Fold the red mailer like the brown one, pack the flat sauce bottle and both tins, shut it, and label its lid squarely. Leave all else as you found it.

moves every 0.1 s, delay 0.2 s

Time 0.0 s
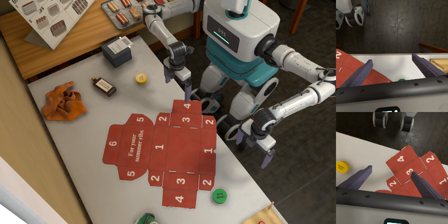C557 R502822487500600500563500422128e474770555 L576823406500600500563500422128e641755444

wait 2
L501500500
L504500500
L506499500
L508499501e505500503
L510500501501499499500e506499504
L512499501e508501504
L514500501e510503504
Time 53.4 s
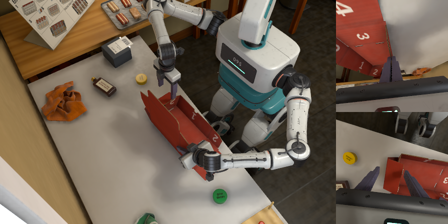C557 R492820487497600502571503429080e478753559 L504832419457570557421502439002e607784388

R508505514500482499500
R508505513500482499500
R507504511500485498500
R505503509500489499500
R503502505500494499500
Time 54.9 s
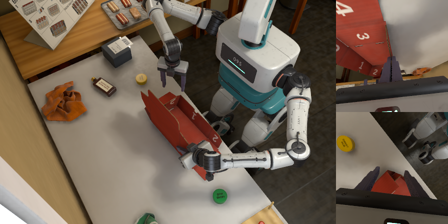C557 R498832496500600500597500476080e475760567 L504832419457570557421501439002e607784388

R502511487500499500500
R499500482
R496495480
R495495479
R497495479
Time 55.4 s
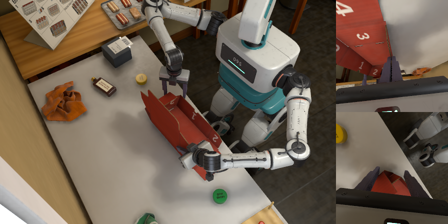C557 R499836490500600500598500479080e474761559 L504832419457570557421501439002e607784388

R501495479499500499500
R505495480497500498500
R508496482495500497500
R506496489491500494500e497505514
R501496496487499490500e495511532
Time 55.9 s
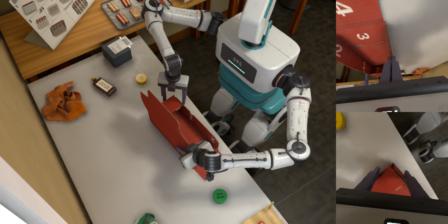C557 R500834479503600497598497479080e475761552 L504832419457570557421501439002e607784388

R500496498484498488500
R500496499484498488500
R500496499485499489500
R499496499486499490500
R499497499487498491500
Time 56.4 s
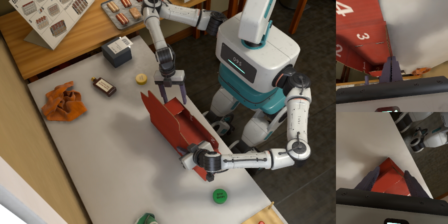C557 R500832478522594472595473484080e473770571 L504832418456570557421501439002e608784387

R499497499489499493500
R500498498494499496500
hold
hold
R499499495501503499500
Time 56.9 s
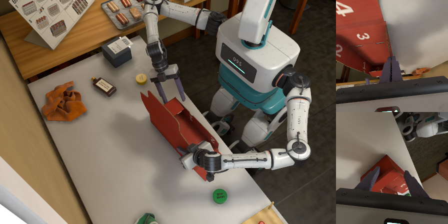C557 R499831479531586460592462489080e474776581 L504832418456570557421501438002e608784387

R497499493503507498500
R495499490505511497500
R494499488506513496500
R494500486508514497500e498487480
R493503486509513500500e498487475
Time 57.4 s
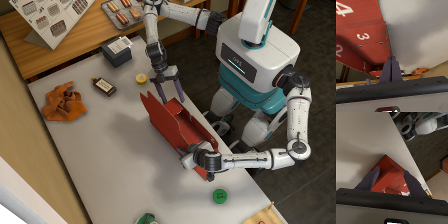C557 R498831476529588462588460474080e473774576 L504832418456570556422501438002e608784387

R493507488511508504500e498488470
R493512490512504508500e500486466
R493517494512502510500
R493520498512501510500
R491519502512503510500
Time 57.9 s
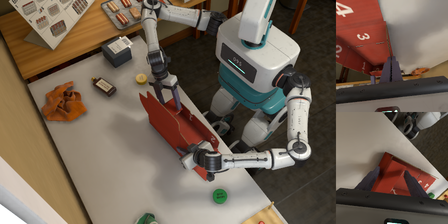C557 R494834471517596478584474452080e473766559 L504832418456570556422501438002e608784387

R489517504512506510500
R487516505511511508500
R484519506508515507500
R482520506506518507500
R483520507505519508460
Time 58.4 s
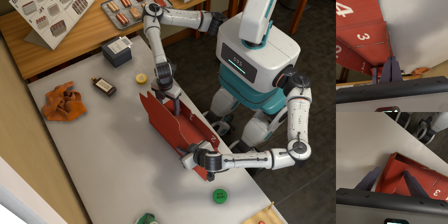C557 R491839473504600498580495440080e475763547 L504832418455570556422500438003e608784387

R485521507505517508460e502497492
R485520506505514508460e502498491
R485519504e502499491
R488518507505506506460
R491517506505504504490
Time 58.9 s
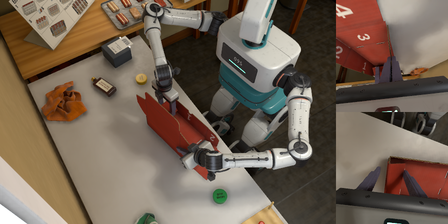C557 R489841473501600500564499423054e475761546 L503832419454570555424500435003e608784387

R493518504505504504490
R494518502505504504490
R496518500505504504490
R497518499
R497519500505505503500
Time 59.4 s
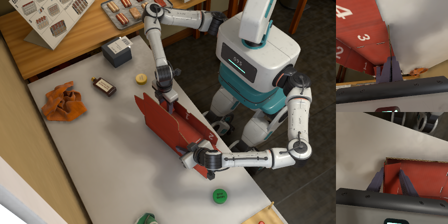C557 R488841474500600500564500423045e475761546 L503832419454570555424500435003e608784387

R497520499503505502500 L505506500
R497521499500505500500
hold
R497521499500504500490 L504506500
hold
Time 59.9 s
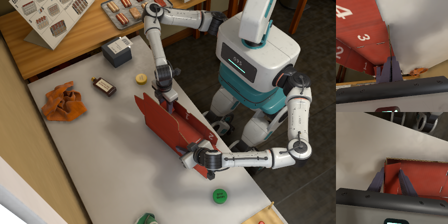C557 R488841474500600499563500423043e475762547 L503832419454570555424500435003e608784387

hold
R498521498500504500490
R499521497500504500490
R499521497500504501490
R499521496500503501490
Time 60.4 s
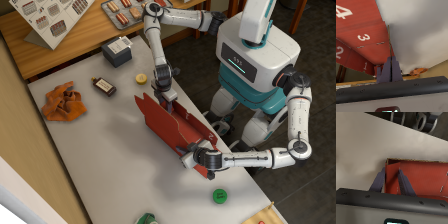C557 R488841474500600499563499422037e475762547 L503832419454570555424500435003e608784387

R500521496500503500490
R500521496500504500490
R500521495500504500490
R501521495500504500490
R501521495500504501490
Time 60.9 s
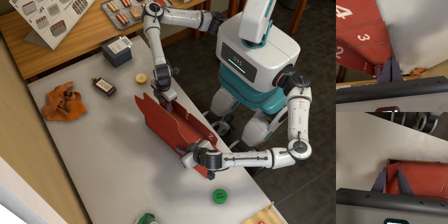C557 R487841475500600500563499423032e475762548 L503832419454570555424500435003e608784387

R501521495500504501490
R501521495500503500490
R501521494500503500490
R501520495500504501490
R502520494500504501490
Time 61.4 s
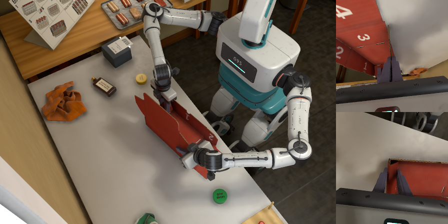C557 R487842475501600500563499423026e475762548 L503832418454570555424500435003e608784387

R502520494500504501490
R502520494500504501490
R501520494500504501490 L504506504
R502520494500504501490
hold
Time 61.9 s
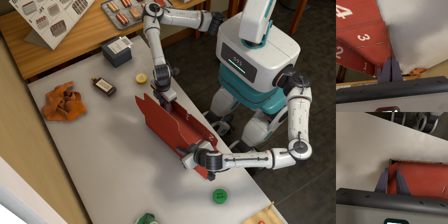C557 R487842475501600500563500423022e475762548 L503832418454570555424500435003e609784387

hold
R502520493499503501490
hold
R502519494499504501491
R502519493499504501491
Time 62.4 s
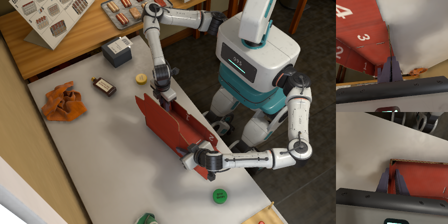C557 R487842475501600500563500423018e475762548 L503832417453570555424500435003e609784387

R503519493499504501492
R503518493499504501493
R504518492499503501495
R504518492499503501495
R504518492498503500495
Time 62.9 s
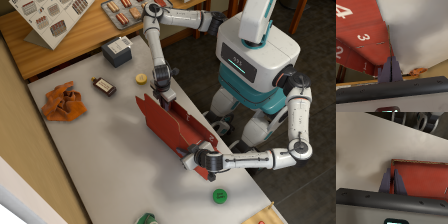C557 R487842475500600501563501422010e475762547 L503832417453570555424500435003e609784387

R505517495498502500508
R509515499
R512513503
R513511508499503500508
R511511511
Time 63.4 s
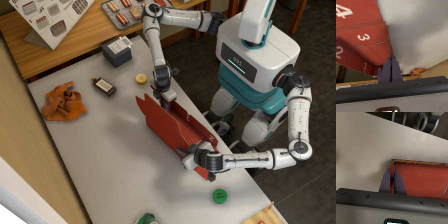C557 R488842475500600500562500422011e474762549 L504832417454570555423500436003e609784387

R509510512
R506510512
R502510511
R499511510
R498513509
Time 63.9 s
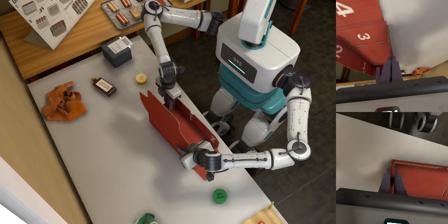C557 R492844479499600498561499421010e474762552 L504832419456570557421501439003e608784387

R497514508
R497513507e499503502
R496511506e500501501
hold
hold
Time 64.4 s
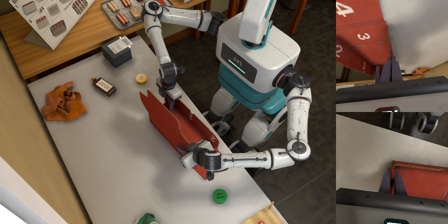C557 R492846480499600498561499421010e474762552 L504832419456570557421501438002e607784388

R496507506502501499508
R497507506
hold
hold
hold
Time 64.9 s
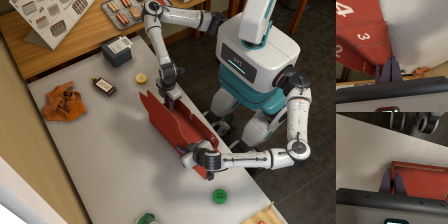C557 R492846480499600499561500421009e474762551 L504832419456570557421501438002e607784388

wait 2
R497505505501501499510
R497505504
R498504503
R499504502
R501503499
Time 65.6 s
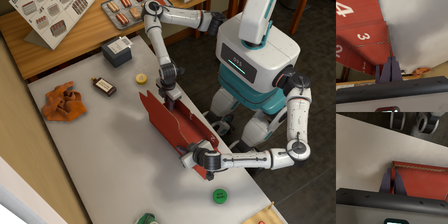C557 R492847480499600499561500421018e474762551 L504832419456570557421501438002e607784388

R502499497
R503499495
R502499495
R501500497
hold
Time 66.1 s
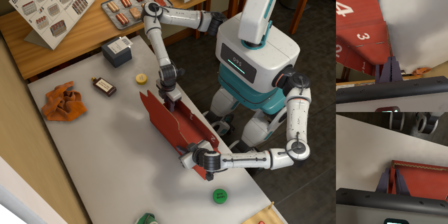C557 R493847478500600500561500421019e474763549 L504832419457570557421501439002e607784388

hold
hold
hold
hold
R500501500
hold
hold
hold
R500500500500500500511
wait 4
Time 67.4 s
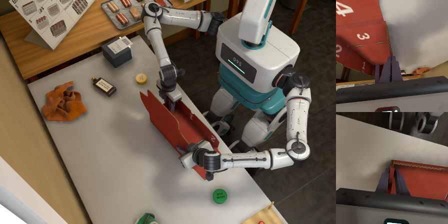C557 R493847479500600500561500421030e474763549 L504832419457570557421501439002e607784388

hold
R498495498501502500500
R494486496501506501500
R491477493501511502500
R488469491502514502500
R488465494503516502500
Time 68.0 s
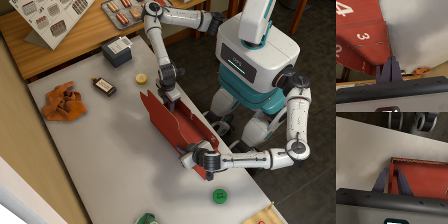C557 R490840477498600501551502414030e475760548 L504832419457570557421501439002e607784388

R491466502502516502500
R493478507501513502500e505486505
R493497508501508501500
R495511506501503501500
R498517503
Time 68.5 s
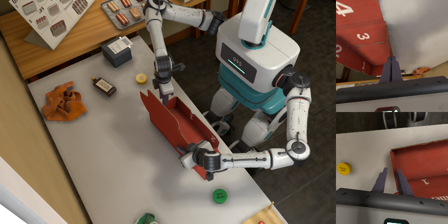C557 R485828478496600505530506405030e478753549 L504832419457569557421501439002e607784388

R499516500
R499520501
R499522501
hold
hold
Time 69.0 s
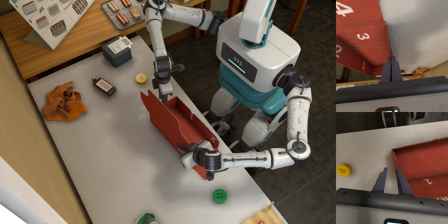C557 R485830478496600503530504405030e477755550 L504832419456570557421500439002e607784388

R498523502
R498524503
R498525503
R498526503
hold
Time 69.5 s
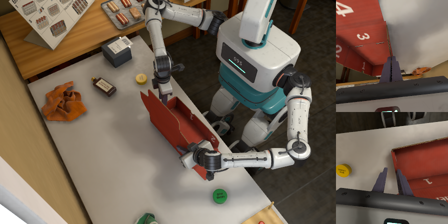C557 R485830478496600502530503405030e477755550 L504832419456570557421500439002e607784388

hold
R498502499500500500500 L498502499500500500500
hold
hold
L500502499500500500500
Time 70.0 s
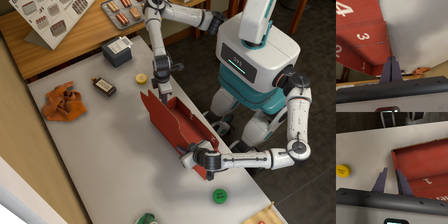C557 R485830478497600501530502405030e477756551 L503832419456570557421501439002e608784387

hold
R500495500
R500482500501499500500
R502479497500495499514
R505493493500488498500
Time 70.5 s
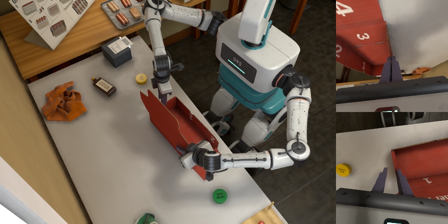C557 R485827478496600502530503405030e477754551 L503832419456569557421501439002e607784388

R505511491500483498500
R505524491500481499500
R503531494500484499500e496512493
R501533498500488499500
R500525500500493499500
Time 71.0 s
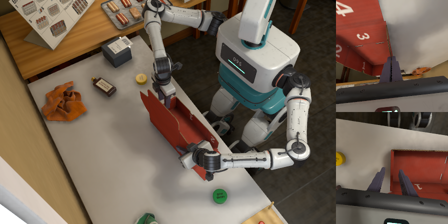C557 R487835474499600501558502418044e476758547 L503832419456569557421501439002e607784388

R500512500
R500503500499499500500
R500500500
R500500500500500500460 L500502500500500500528
R500500499500500500460
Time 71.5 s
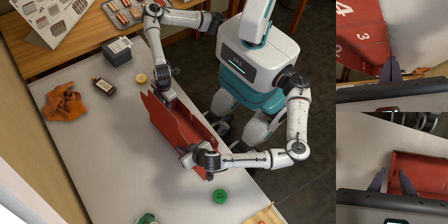C557 R487840474500600501562501421044e475761547 L503832419456569557421501439002e607784388

R500500500500500500460
hold
hold
R500500500500500500473
hold
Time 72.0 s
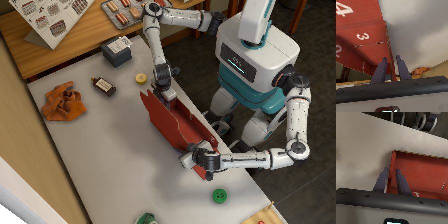C557 R487840474499600501561501421009e475761547 L503832419456569557421501439030e607784387

hold
L504499495
L511494485
L519488473
L527484465e521492498
L526486465501496499470e522491498
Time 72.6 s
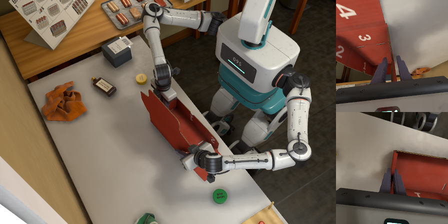C557 R487840474500600500562501421008e475761547 L507831414456569557421501439030e611784387

L520491472502488497500e524496498
L513497480502484495500
L509501486502483495500
L505502490503482496500
L504503491503482496500
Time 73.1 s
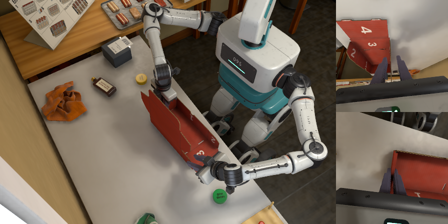C557 R487840474500600500562501421008e475761547 L518826398449571549436507423005e624782386

L503503492503482495500
L503503493503482495500
L502504494503482495500
L501504495503482496500e510493502
L500504496503482496500
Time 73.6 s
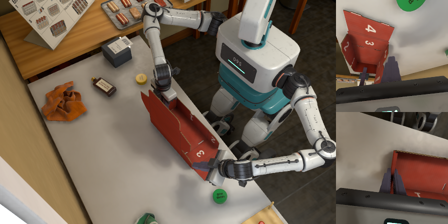C557 R487840474500600500562501421008e475761547 L519827394441573535464515408000e633780387

L499504496503482495500
L498505496503483495500
L497506497503483495500
L497506498503482496500
L496506499503482496500
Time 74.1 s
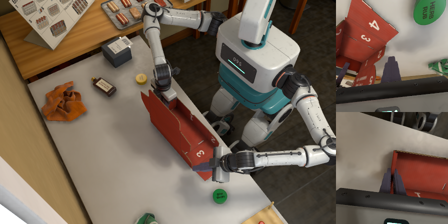C557 R487840474500600500562501421008e475761547 L519830392438577517502523403000e635777387

L495505499503482495500
L495506499503482495500
L494507501503482495500e486488500
L493507502503481496500
L492507505503482496500
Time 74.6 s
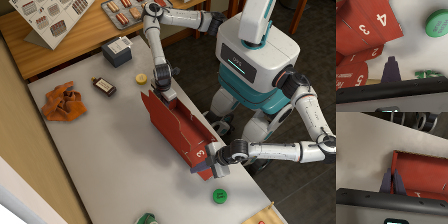C557 R487840474500600500562501421008e475761547 L516833392442581502533526409000e629773387

L490508510503483496500
L489506516502487497500
L489504521501494498500
L497503522500498499500
L509502521499500499500e499494502
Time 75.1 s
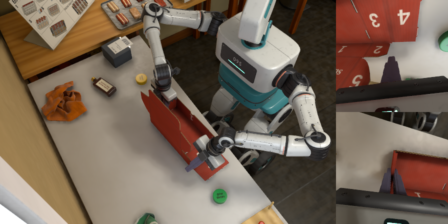C557 R487840474500600500562501421008e475761547 L510837399449585489559526424000e617768388

L517500521499500499500e505493502
L516501524499500499500
L512501526498500498500
L507501527
L501500528499501498500
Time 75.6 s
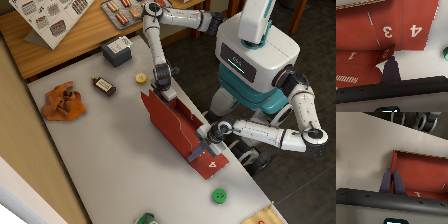C557 R487840474500600501562501422008e475761547 L517837411451586486560522423000e617765389

L496500528498501498500
L490500526498500498500
L483500523e468491510
L478500517500500499500
L475500511
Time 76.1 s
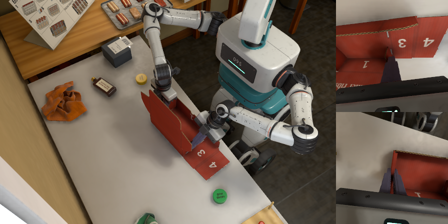C557 R487840474499600501562501422008e475761547 L515837424453587484561518423000e603761393

L476500506
L481500502
L488500500
hold
hold
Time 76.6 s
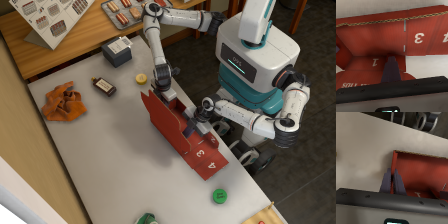C557 R487840474500600501561501421008e475761547 L503837429454587484561518423000e593761397

hold
hold
L507500500
L515500499
L522500496
L525500492e525498492
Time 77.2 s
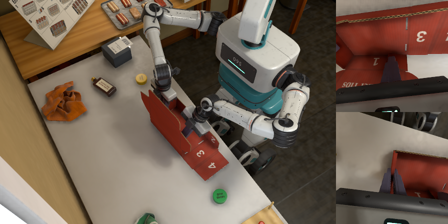C557 R487840474500600500561501421008e475761547 L506837429453587484561518422000e595761395

L524500486e529500491
L522500482501500500500e532504491
L525502481504501498500e536507491
L530504482507502494500e537507493
L538506486509503489500
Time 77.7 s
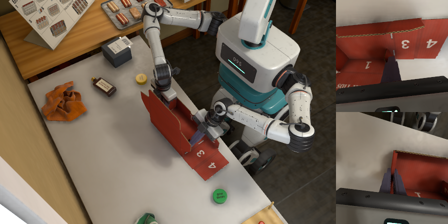C557 R487840474500600500562500421008e475761547 L519838421454588487560520423000e612763390

L546507491511503486500
L550509498512504486500
L550510505512504486500
L542510517511504485500
L529509528511504485500e493499499
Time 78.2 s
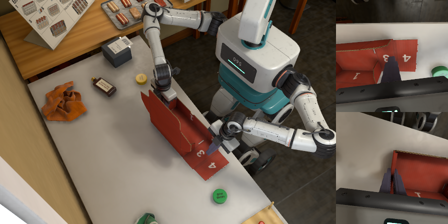C557 R487840474500600500562501421008e475761547 L541841417472596505560522423000e631769388

L507507530508503488500e474494499
L488504523505501493500e465493500
L477503511503501497500
L475502497
L475502491
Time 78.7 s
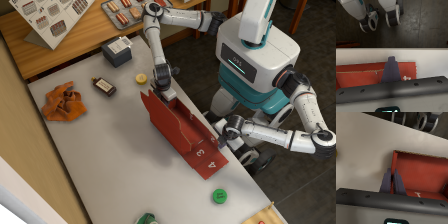C557 R487840474500600501562501421008e475761547 L547844429492598521560521423000e620767388

L473502491
L471502494
L471501500
L473500508
L475499514e475495508
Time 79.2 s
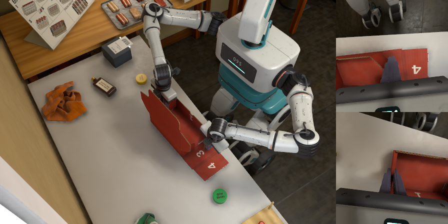C557 R487840474499600501561501421008e475761547 L533845426493597521560521423000e606767390

L480500519e476494509
L485500523
L491500526
L497500527
L501500522
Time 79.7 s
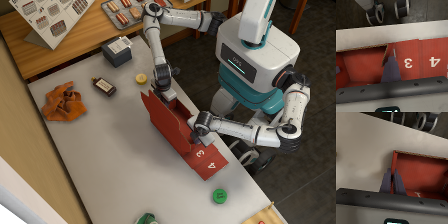C557 R487840474499600501561501421008e475761547 L522845435493598521560520423000e594765394

L504500515
L503500507
L500499501501499500500
L498497494501496500500
L497496487501492500500
